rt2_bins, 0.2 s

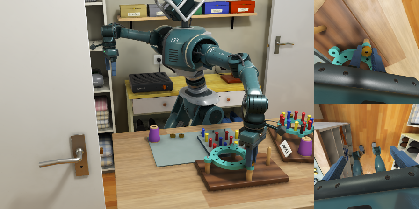R 437 -73 240, 0 0 -100, 0 -100 0, 110. L 202 803 96, 1 1 -100, 90 44 1, 24. Base. Camera 859 1546 673, -36 -86 -36, -92 40 -3

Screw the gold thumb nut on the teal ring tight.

0 128 128 128 128 128 128 0 128 128 128 127 127 126 255 128 128 128
